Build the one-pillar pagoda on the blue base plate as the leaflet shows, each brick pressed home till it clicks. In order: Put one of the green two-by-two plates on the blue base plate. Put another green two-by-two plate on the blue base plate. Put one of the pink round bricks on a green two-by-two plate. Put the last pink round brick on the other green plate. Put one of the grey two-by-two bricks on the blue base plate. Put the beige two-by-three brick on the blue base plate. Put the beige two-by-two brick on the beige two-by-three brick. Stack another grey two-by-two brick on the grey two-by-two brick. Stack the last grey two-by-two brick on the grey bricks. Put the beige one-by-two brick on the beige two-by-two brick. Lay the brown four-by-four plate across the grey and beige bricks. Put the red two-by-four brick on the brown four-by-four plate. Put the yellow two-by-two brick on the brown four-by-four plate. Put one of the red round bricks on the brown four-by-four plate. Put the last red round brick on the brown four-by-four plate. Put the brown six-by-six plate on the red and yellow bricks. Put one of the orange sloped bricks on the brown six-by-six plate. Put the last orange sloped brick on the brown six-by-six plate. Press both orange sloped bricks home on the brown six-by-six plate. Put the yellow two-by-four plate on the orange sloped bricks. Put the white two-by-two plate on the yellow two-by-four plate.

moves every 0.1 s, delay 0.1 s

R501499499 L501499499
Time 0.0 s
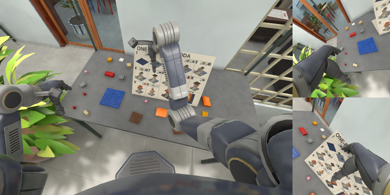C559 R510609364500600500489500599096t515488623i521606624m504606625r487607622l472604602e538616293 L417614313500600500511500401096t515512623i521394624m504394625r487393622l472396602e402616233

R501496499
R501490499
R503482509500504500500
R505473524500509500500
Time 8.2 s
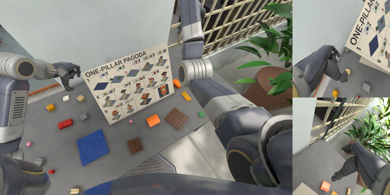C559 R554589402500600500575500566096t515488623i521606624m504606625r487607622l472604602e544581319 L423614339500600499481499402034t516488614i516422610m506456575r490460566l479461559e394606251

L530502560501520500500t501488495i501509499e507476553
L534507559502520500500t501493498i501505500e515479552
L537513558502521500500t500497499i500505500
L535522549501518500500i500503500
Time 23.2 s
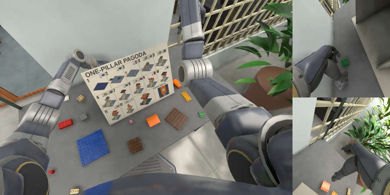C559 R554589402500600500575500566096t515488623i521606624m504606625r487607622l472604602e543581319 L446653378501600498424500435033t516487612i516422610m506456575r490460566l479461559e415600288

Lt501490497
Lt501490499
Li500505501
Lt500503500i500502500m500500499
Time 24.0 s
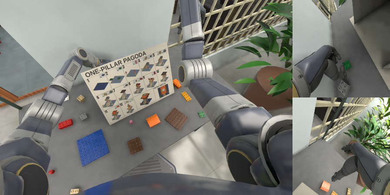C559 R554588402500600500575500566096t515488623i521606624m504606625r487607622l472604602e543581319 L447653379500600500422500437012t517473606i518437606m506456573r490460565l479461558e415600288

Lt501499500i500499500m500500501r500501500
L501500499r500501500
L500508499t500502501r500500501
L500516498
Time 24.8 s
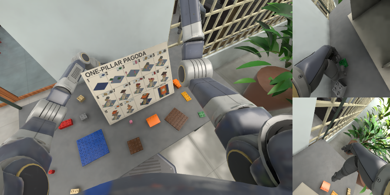C559 R554588402500600500575500566096t515488623i521606624m504606625r487607622l472604602e544581319 L447661379500600500422500437012t517472606i518434607m506457575r490460567l479461560e418601289

hold
hold
hold
L500498498e498497502
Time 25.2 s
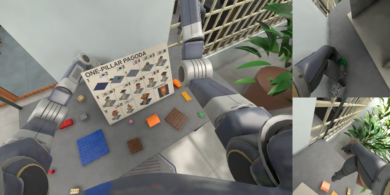C559 R554588402500600500575500566096t515488623i521606624m504606625r487607622l472604602e543581319 L447662379500600500422500437012t517472606i518434607m506457575r490460566l479461559e418601289

L500495498e496496502
L499494498
L499495498
L499499498
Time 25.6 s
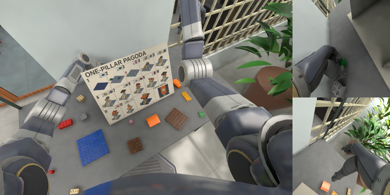C559 R554588402500600500575500566096t515488623i521606624m504606625r487607622l472604602e544581319 L447661379500600500422500437012t517472606i518434607m506457575r490460566l479461559e417601288

L500503498
L501504499
L501503499
L500502499
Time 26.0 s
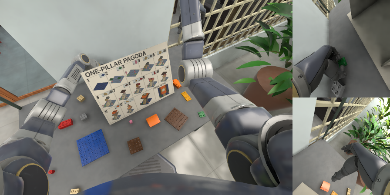C559 R554588402500600500575500566096t515488623i521606624m504606625r487607622l472604602e544581319 L447662379500600500422500437012t517472606i518434607m506457575r490460566l479461559e417601288

hold
Li499499501
hold
Lt501496500i500503501
L500501498t500495500i500504501
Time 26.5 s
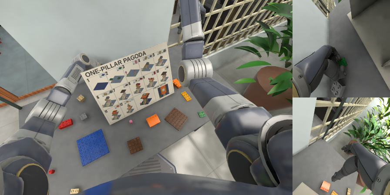C559 R554588402500600500575500566096t515488623i521606624m504606625r487607622l472604602e543581319 L447662379500600500422501437012t517472606i518435607m506457575r490460566l479461559e417601289

hold
L500501498t500501500i500504501
Lt500499499i500501499m500500499
Lt501497498i501503498m500500497r500500497l500500498
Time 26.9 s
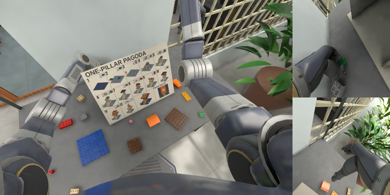C559 R554588402500600500575500566096t515488623i521606624m504606625r487607622l472604602e543581319 L447661379501600500422501437008t517470607i518437608m506457575r490460566l479461559e417601289

Ll501500497
Lt501496499i501504499m500500497r500500497
Li500504499m500500497r500500497l501499497
Lm500500497r500500497
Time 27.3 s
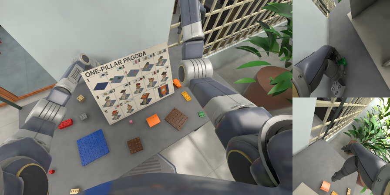C559 R554588402500600500575500566096t515488623i521606624m504606625r487607622l472604602e544581319 L447662379500600500422501437008t517470606i518437607m506457571r490460563l479461557e417601289

hold
Lm500500497r500499497l500500498
hold
R502502497500499500500 L500500498
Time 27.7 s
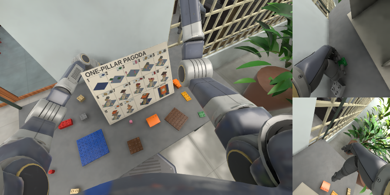C559 R554588402500600500575500566096t515488623i521606624m504606625r487607622l472604602e543581319 L447662379500600500422500437008t517469606i518438607m506457567r490459559l479460554e417601289

R510513489500495500500 L500495498m500499498r499499499l500499499
R520526479500491500500 L498489497
R532535468500486500500 L490482489
R540537460500482501500 L479478478
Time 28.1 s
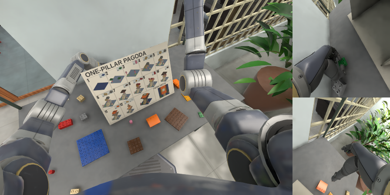C559 R562598393500600500565500576096t515488623i521606624m504606625r487607622l472604602e549596312 L445658377500600500422500437008t518469607i518438608m506456565r490458558l478459553e414601286

R543532457500481500500 L468478466
R541525458500481500500 L462480458
R533517465500484500500 L461482453e475509460
R525511474500488500500 L463482452
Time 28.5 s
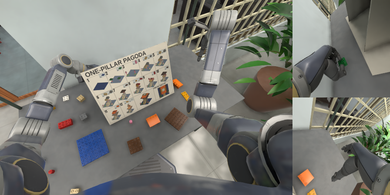C559 R577610378500600501545500589096t515488623i521606624m504606625r487607622l472604602e556611301 L432650363500600501423501437008t518469607i518438608m506456565r490458558l478459553e406605275

R514505486499493500500 L467482451
L471482451
L478482459
L485482469
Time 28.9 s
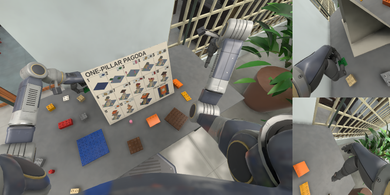C559 R582612373500600500537500593096t515488623i521606624m504606625r487607622l472604602e560615296 L418642343500600501423501437008t518470607i518438608m506456565r490458558l478459553e399610256

L493482483
L498482494
L501482499e491490505
L501481500
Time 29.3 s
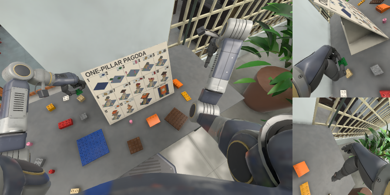C559 R582612373500600500537500593096t515488623i521606624m504606625r487607622l472604602e560615297 L415634337500600500423501437008t518469607i518438608m506456565r490458558l478459553e397610251

L500481499
L501483499
L501490499
hold
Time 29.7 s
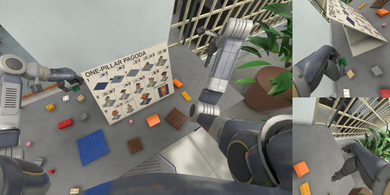C559 R582611373500600500537500593096t515488623i521606624m504606625r487607622l472604602e560615297 L415627337500600500422500437008t518469607i518438608m506456565r490458558l478459553e394606253

hold
L500499499
B499500501
Lt499496498i501505498r500499499 B493501508
B481504520
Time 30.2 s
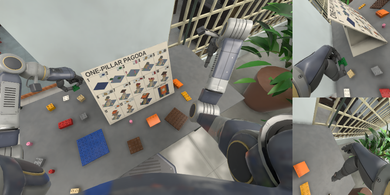C559 R582612373500600500537500593096t515488623i521606624m504606625r487607622l472604602e560615296 L415626337500600500422500437008t518469607i518438608m506456565r490458558l478459553e394606253

B467507535
B455509547
B446509556
L500499498 B441510561
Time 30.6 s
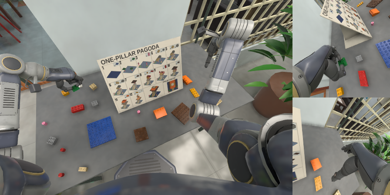C559 R582611372500600500537500593096t515488623i521606624m504606625r487607622l472604602e562615297 L415626336500600500422500437008t517469607i518438608m506456565r490458557l478459552e395606257

B440510563
B442510562
B447509557
B456508548
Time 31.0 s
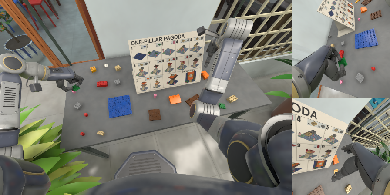C559 R582611373500600500537500593096t515488623i521606624m504606625r487607622l472604602e562615299 L415626337501600500422501437008t517469607i518438608m506456565r490458557l478459552e395606259

B467506536
B479504522
R502502502500500500500 B492501509
hold
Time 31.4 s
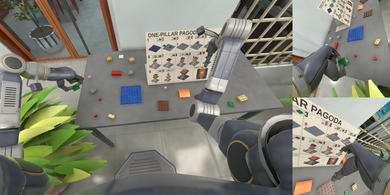C559 R582611374500600500537500593096t515488623i521606624m504606625r487607622l472604602e560615299 L415626338501600501422501437008t517469607i518438608m506456565r490458557l478459552e394606255

R501502502
hold
hold
hold
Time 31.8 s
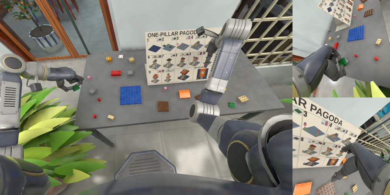C559 R582612373500600500537500593096t515488623i521606624m504606625r487607622l472604602e560615296 L415627337500600500422500437008t517469607i518438608m506456565r490458557l478459552e394606252

hold
hold
hold
hold
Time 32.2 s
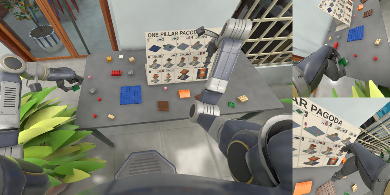C559 R582612373500600500537500593096t515488623i521606624m504606625r487607622l472604602e560615296 L415626337500600500422500437008t517469607i518438608m506456565r490458557l478459552e394606253

hold
Ri499500500m500491500r500498500
Ri497500500m500470494r500475500l501490505
Ri495500500m501448474r501445484l504460505
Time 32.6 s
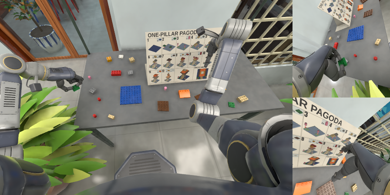C559 R582611373500600500537500593096t515488623i521606624m504600625r487605622l472604602e560615297 L415626337500600500422500437008t517469607i518438608m506456565r490458557l478459552e394606253

Ri495500500m502450454r502441458l507438483
Rm502471458r502463446l506449456
Rm501491476r501488463l503477457
Rl500498474
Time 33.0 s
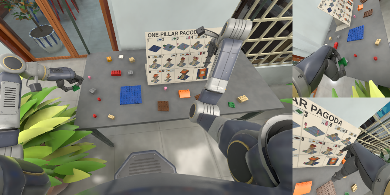C559 R582612373500600500537500593072t515488623i515605624m506544579r489540574l479538576e560615296 L415626337500600500422500437008t517469607i518438608m506456565r490458557l478459552e394606253

Rm500500498r500501497l500500494
R501500499t500501500i500496501m500500499r500501499l500501496
R507508493500499500500t500510501i500484501
R517520484500498500500t500513501i500483497
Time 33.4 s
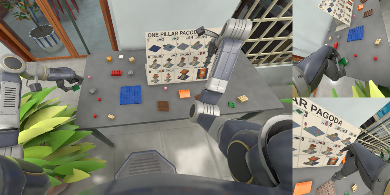C559 R582612373500600500537500593069t515489623i515602624m506544575r490540567l478539561e560615296 L415626337500600500422500437008t517469607i518438608m506456565r490458557l478459552e394606253

R528531473500497500500t500514499i500487493 L511500499500503500500
R537537465500496500500t500512493i501487483 L525502498500508500500
R542540462500495500500t500513486i501489487 L540508498500513500500
R542542462500495500500t500511485i501490491 L552515499500517500500
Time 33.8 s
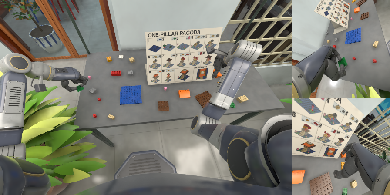C559 R595626361500600500532500595039t516507620i516579612m506544575r490541566l478539560e562622285 L422627337500600500418500443008t517469607i518438608m506456565r490458557l478459552e395606254

R541543462500495500500t501511489i501491498 L558525499500519500500e514508515
R541543462500495500500t502511495i501494500 L559533498501519500500e516509514
R541538461500495500500t501509498i501495500 L559538498501519500500e519510515
R541530461500495500500t500503500i500496500 L558541498500519500500e521509518
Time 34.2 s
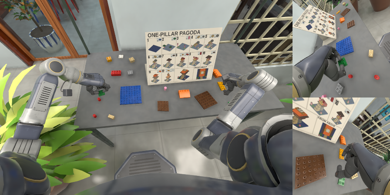C559 R613645345500600500524500597020t517522607i517569608m506544574r490541566l478539560e562628271 L447640336500600500405500469008t517469607i518438608m506456565r490458557l478459552e401610260

R535520467500495500500 L550537498500516499500e520507518
R527512474500496500500t500500499 L539530499501513499500e516505515
R516506484t500503500 L523520499501508500500
R506501493t501504500 L509513498
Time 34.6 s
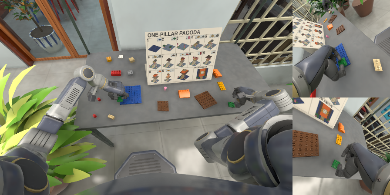C559 R627653332500600500518500598016t517524606i517566608m506544574r490541566l478539560e564629268 L467655336500600500400500491008t517469607i518438608m506456565r490458557l478459552e409613267

Rt500501500i500498499r500500499l501500500 L501506499
Ri500500499
Rt500500499
Rt500502500
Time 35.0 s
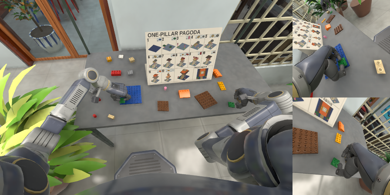C559 R628653331500600500518500598013t517526606i517566607m506544574r490541566l479539559e565629268 L468657336500600500400500492008t517469607i518438608m506456565r490458557l478459552e410614268

hold
hold
Ri500500501
Lt501496498
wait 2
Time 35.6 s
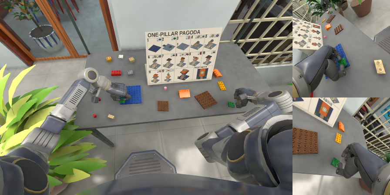C559 R628653331500600500518500598012t517528607i517567608m506544574r490541566l479539559e565629268 L468657336500600500400500492008t517469607i518438608m506456565r490458557l478459552e410614268

hold
hold
L498500500
R499500500
hold
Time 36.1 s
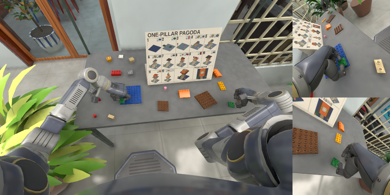C559 R628653331500600500518500598012t517528606i517567608m506544574r490541566l479539559e565629268 L468657336500600500400500492008t517469607i518438608m506456565r490458557l478459552e410614268

hold
L500502498
L501504498501500500500
L501504499
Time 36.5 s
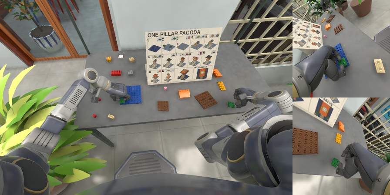C559 R627653331500600500518500598012t517528606i517567608m506544574r490541566l479539559e565629268 L468658336500600500400500492008t517469607i518438608m506456565r490458557l478459552e410614268

L500503499
L501502499
hold
L500501500
L499501500
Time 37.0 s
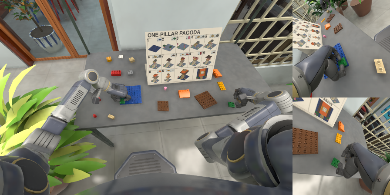C559 R627653331500600500518500598012t517528606i517567608m506544574r490541566l479539559e565629268 L468659336500600501400500492008t517469607i518438608m506456565r490458557l478459552e411614268

L498501499
L497501498
L499501497
L501501497
L502501499
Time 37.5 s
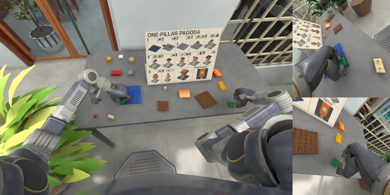C559 R627653331500600500518500598012t517528606i517567608m506544574r490541566l479539559e565629268 L467659336500600501400500492008t517469607i518438608m506456565r490458557l478459552e411615267

L502501500
R500499499 L501501501
L499501501
L498503500
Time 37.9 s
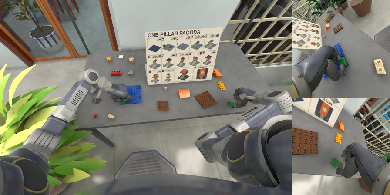C559 R627653331500600500518500598012t517528606i517567608m506544574r490541566l479539559e565629268 L468659336500600501400500492008t517469607i518438608m506456565r490458557l478459552e411615268

L498506499500500501500
L498509498499500502500
L498510498
L497509498
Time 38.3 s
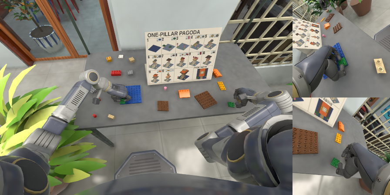C559 R627653331500600500518500598012t517528606i517567608m506544574r490541566l479539559e565629268 L468660336499600501400499492008t517469606i518437607m506456565r490458557l478459552e411615268

hold
L498507498
L498505498
L499503499500500500500
L499501499501500499500
